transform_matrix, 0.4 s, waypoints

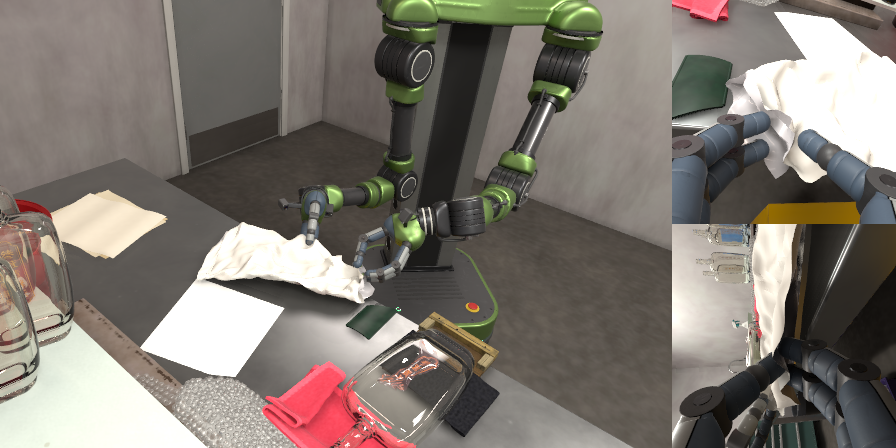R 483 -486 784, 98 -15 -16, -18 -11 -98, 0, tips 0 -6 146, 12 4 148, -12 4 148. L 593 -379 796, 48 -75 -46, -77 -61 19, 20, tips 0 19 145, 12 -19 147, -12 -18 147. Camera 1350 -570 1403, -83 13 -55, 11 99 7
right matrix: -0.133 -0.177 0.975 0.483 -0.982 -0.111 -0.154 -0.486 0.135 -0.978 -0.159 0.784; gripper: 0.000; thumb: 0.000 -0.006 0.146; index: 0.012 0.004 0.148; middle: -0.012 0.004 0.148
left matrix: 0.421 -0.772 0.477 0.593 -0.267 -0.608 -0.748 -0.379 0.867 0.188 -0.462 0.796; gripper: 0.020; thumb: 0.000 0.019 0.145; index: 0.012 -0.019 0.147; middle: -0.012 -0.018 0.147

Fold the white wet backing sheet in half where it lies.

right matrix: -0.133 -0.177 0.975 0.483 -0.982 -0.110 -0.154 -0.486 0.135 -0.978 -0.160 0.784; gripper: 0.001; thumb: 0.000 0.006 0.140; index: 0.012 -0.006 0.143; middle: -0.012 -0.007 0.143
left matrix: 0.356 -0.803 0.478 0.600 -0.319 -0.585 -0.746 -0.388 0.878 0.113 -0.465 0.796; thumb: 0.000 0.019 0.146; index: 0.012 -0.018 0.147
